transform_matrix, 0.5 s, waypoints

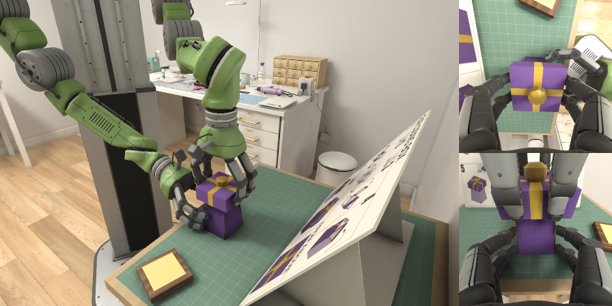R 466 168 831, 80 49 -34, 52 -85 0, 57, tips 18 -35 146, 18 38 147, -18 41 147, -18 -40 147. L 495 185 901, -1 1 -100, -84 -54 0, 74, tips 18 48 147, 18 -42 147, -18 -43 146, -18 47 147. Base. Camera 939 19 1225, -83 34 -45, 38 93 -1
right matrix: 0.290 0.525 0.800 0.466 0.179 -0.851 0.493 0.168 0.940 0.000 -0.341 0.831; gripper: 0.057; thumb: 0.018 -0.035 0.146; index: 0.018 0.038 0.147; middle: -0.018 0.041 0.147; ring: -0.018 -0.040 0.147
left matrix: 0.542 -0.841 -0.008 0.495 -0.841 -0.542 0.011 0.185 -0.014 0.001 -1.000 0.901; gripper: 0.074; thumb: 0.018 0.048 0.147; index: 0.018 -0.042 0.147; middle: -0.018 -0.043 0.146; ring: -0.018 0.047 0.147
base: 0.000 0.000 0.000

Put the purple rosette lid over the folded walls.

right matrix: 0.291 0.525 0.800 0.466 0.177 -0.851 0.494 0.168 0.940 -0.002 -0.341 0.831; gripper: 0.042; thumb: 0.018 -0.028 0.145; index: 0.018 0.031 0.146; middle: -0.018 0.034 0.147; ring: -0.018 -0.036 0.146
left matrix: 0.534 -0.845 -0.018 0.494 -0.845 -0.534 0.011 0.185 -0.019 0.009 -1.000 0.877; gripper: 0.059; thumb: 0.018 0.044 0.147; index: 0.018 -0.031 0.146; middle: -0.018 -0.030 0.146; ring: -0.018 0.031 0.146
